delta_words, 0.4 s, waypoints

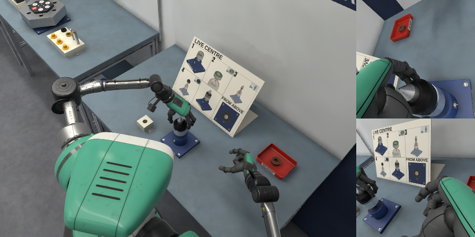R 177 970 573, -69 57 44, 55 1 84, 43, tips 15 7 124, 15 86 125, 6 44 74, -10 40 66, -21 39 59. L 6 1034 792, -1 100 1, -95 -1 31, 63, tips 15 -8 125, 24 -86 126, 6 -86 126, -10 -41 64, -21 -38 58. Base. Camera 1170, 0 78 62, 100 0 0

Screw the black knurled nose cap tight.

R right 1 down 1 near 1 close 1t500500500i500500500m500500500r500500500l500500500 L near 2 ccw 43 close 1t500500500i500499500m500500500r500501502l500500500 B500500500
